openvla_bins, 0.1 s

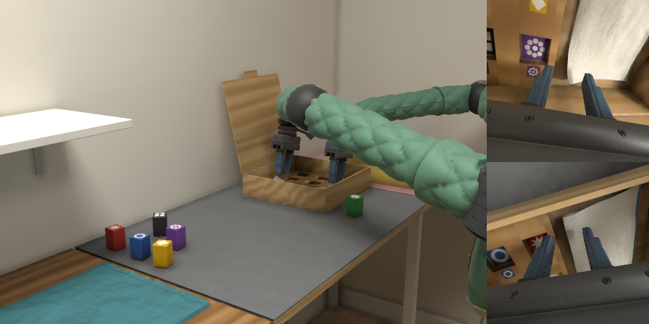R 295 57 1789, -12 99 8, -60 -1 -80, 40. L 134 29 1908, -12 99 7, -59 -1 -81, 40. Base. Camera 564, -1 -97 -25

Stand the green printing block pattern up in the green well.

126 122 124 133 129 124 101 126 122 124 133 129 124 102 128 128 128
